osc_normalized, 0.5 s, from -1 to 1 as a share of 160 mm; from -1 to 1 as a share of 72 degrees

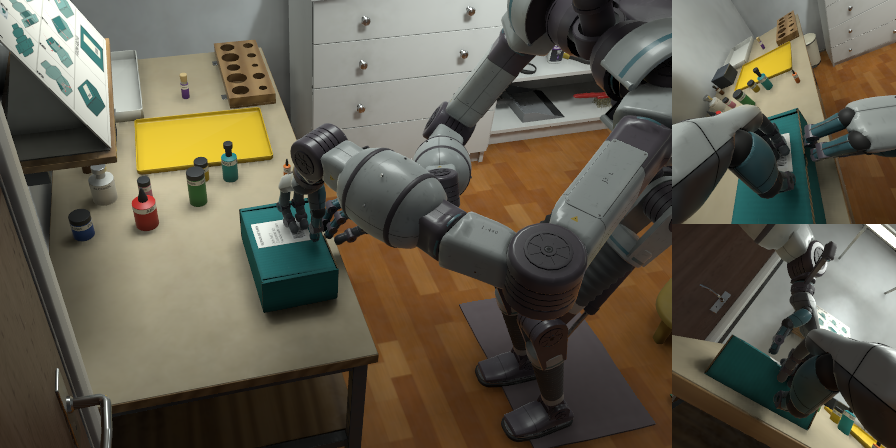R 644 40 859, 77 1 -64, 64 1 77, 17, tips 22 40 153, 30 76 155, 5 77 155. L 714 60 907, -6 18 -98, -36 91 19, 30, tips 21 -32 153, 30 -82 154, 6 -84 154. Base. Camera 980 1175 1913, -21 -72 -66, -96 26 2

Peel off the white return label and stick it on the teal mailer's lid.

[0.000, 0.000, 0.000, 0.000, 0.000, 0.000, 0.72, 0.000, 0.000, 0.000, 0.000, 0.000, 0.000, 0.000, 0.000, 0.000, 0.010, 0.000, 0.184, 0.003, -0.001, -0.004, 0.42, 0.000, 0.000, 0.000, 0.001, -0.006, 0.002, 0.000, 0.000, 0.000, 0.000, 0.000, 0.000]
